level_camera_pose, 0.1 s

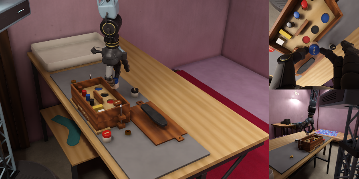R -84 706 1296, 2 99 12, 32 -12 94, 32, tips 0 -29 175, 30 95 176, 0 27 178, -30 99 175. Camera 891, 1 51 86, 100 -2 0
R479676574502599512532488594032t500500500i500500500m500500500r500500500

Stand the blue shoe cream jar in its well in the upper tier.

R469677583502599513526487596018t500511497m500484495
